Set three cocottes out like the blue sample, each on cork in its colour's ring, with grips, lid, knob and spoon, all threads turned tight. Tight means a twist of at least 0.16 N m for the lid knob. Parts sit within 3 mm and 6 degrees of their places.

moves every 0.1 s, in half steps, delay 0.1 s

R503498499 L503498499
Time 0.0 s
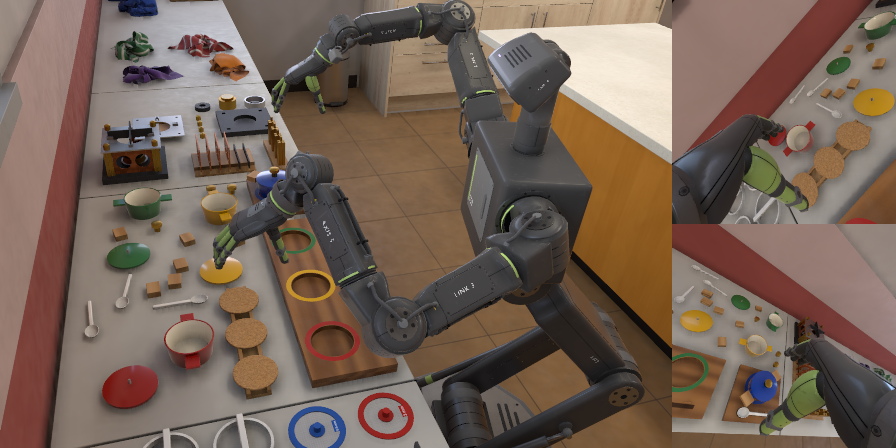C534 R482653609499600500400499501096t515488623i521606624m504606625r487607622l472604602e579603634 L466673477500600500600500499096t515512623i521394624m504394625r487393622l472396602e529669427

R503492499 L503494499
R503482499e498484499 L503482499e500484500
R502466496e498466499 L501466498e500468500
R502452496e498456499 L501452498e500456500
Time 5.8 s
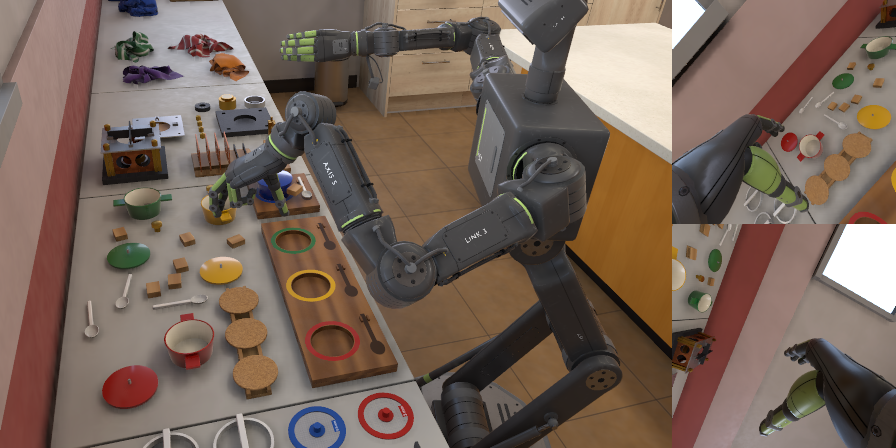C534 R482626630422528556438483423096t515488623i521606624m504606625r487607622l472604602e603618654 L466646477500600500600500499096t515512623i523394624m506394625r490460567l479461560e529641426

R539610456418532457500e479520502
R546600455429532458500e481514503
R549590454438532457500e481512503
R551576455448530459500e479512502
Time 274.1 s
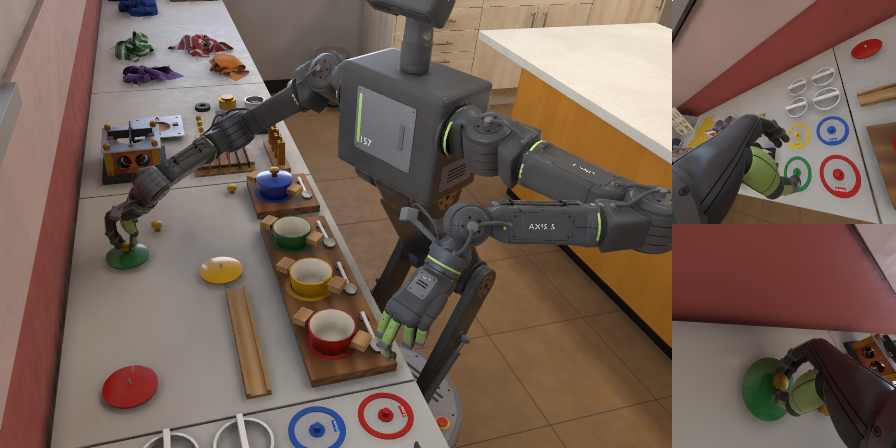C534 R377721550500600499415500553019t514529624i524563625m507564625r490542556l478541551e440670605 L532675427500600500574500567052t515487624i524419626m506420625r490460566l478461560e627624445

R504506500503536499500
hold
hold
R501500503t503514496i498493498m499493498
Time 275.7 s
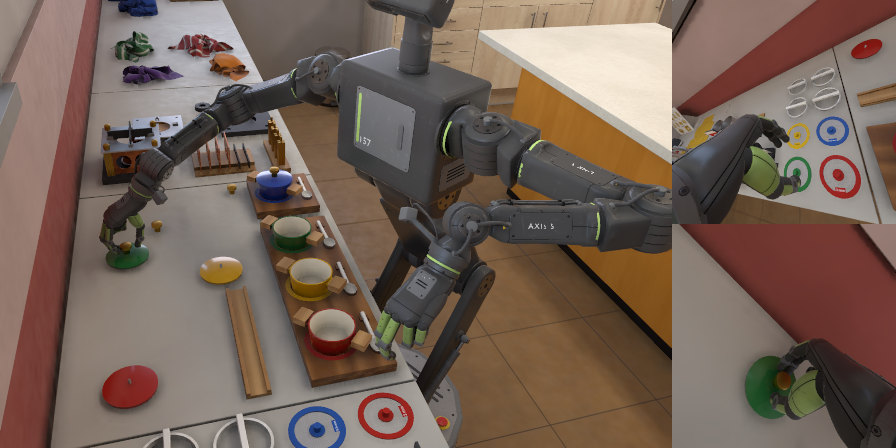C534 R378722549501600502417502445034t515523624i523572625m506572625r490541564l478540557e440656624 L532675427500600500574500567052t515487624i524419626m506420625r490460566l478461560e627624445

R498496504497434501500r500500502
R499496502497436501500
R499496502498436499500r500499501l500499501
R500496500498432499500
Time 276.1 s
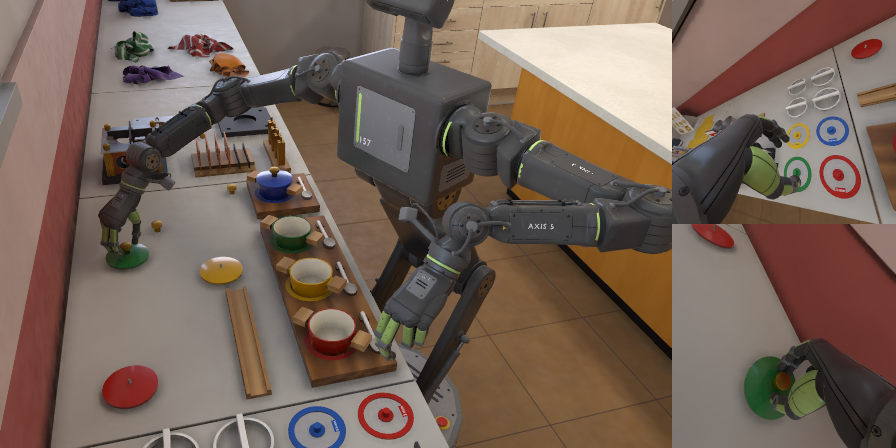C534 R378722550500600502453501412034t515523624i523572625m506572625r490541566l479539559e438654623 L532675427500600500574500567052t515487624i524419626m506420625r490460566l478461560e627624445

R501496498498428499500
R501496498498424499500
R502496501499414502500
R502496501499412502500
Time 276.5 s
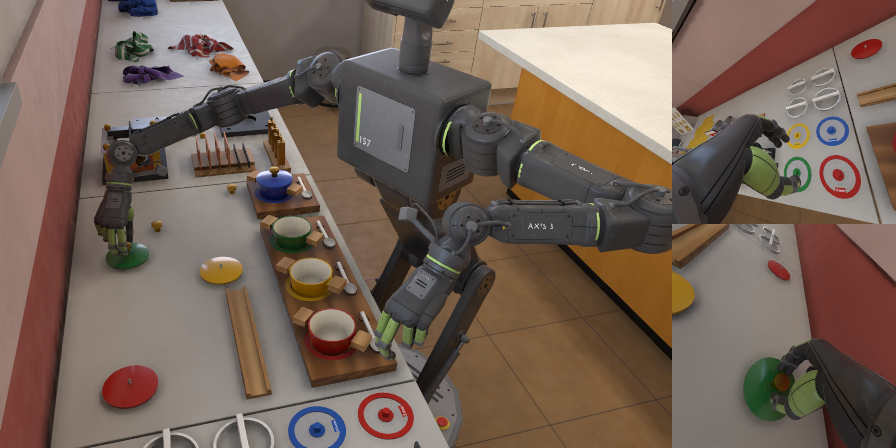C534 R377722550500600501509501400034t515523624i523572625m506572625r490540566l478539560e435658610 L532675427500600500574500567052t515487624i524419626m506420625r490460566l478461560e627624445

R503494499498436499500
R503496499500464500500
R503498503
R503498503502496501500
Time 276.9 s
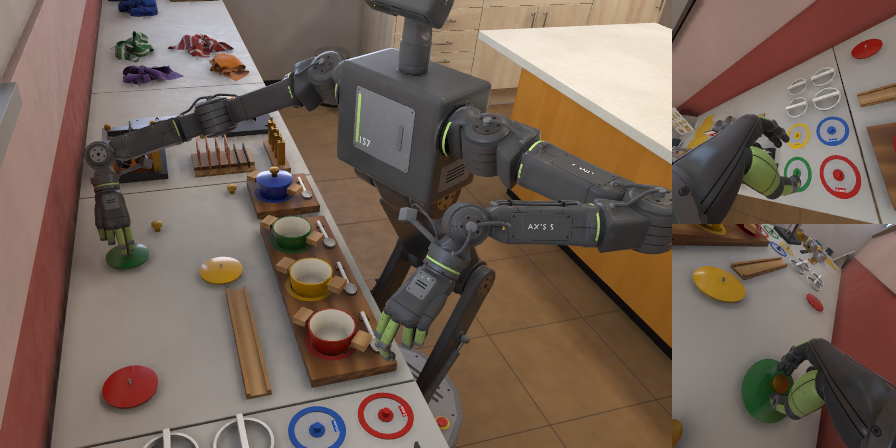C534 R377721549500600500540500408034t515523624i523572625m506572625r490540566l478539560e431657598 L532675427500600500574500567052t515487624i524419626m506420625r490460566l478461560e627624445

hold
hold
Rt500506500i500493500m500493500
R499496502t500511500i500488500m500488500
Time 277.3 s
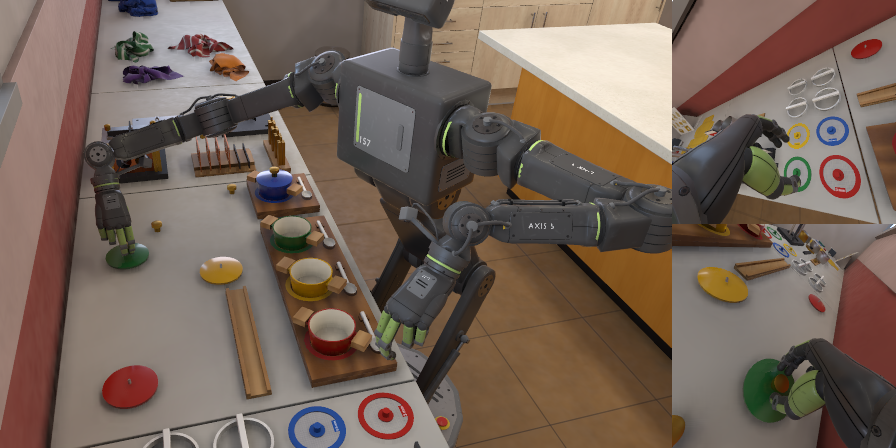C534 R378721550500600501540501409034t515523624i523571625m506572625r490540566l478539560e431656597 L532675427500600500574500567052t515487624i524419626m506420625r490460566l478461560e627624445

R497496503t500503500i500497500m500498500
Rt500504499i500501499m500500499r500500499l501501499
R501500503t501511496i499498498m500497497r500500497l501501497
R501502503t501517495i499493498m500493497
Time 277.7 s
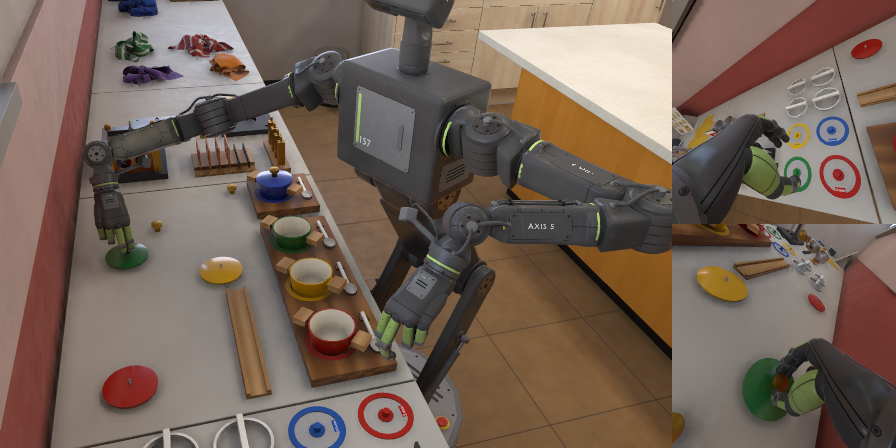C534 R377721550500600501540501408023t516528624i523566625m506567625r490540566l479539559e431656597 L532675427500600500574500567052t515487624i524419626m506420625r490460566l478461560e627624445

R502504501500504500500i499493498m500493497r500500497l501500497
R502506501500518500500t501516495i499491498m499491497r500500497
R502508501500534500500l500500498
R502508501500552500500r500500497l500500498
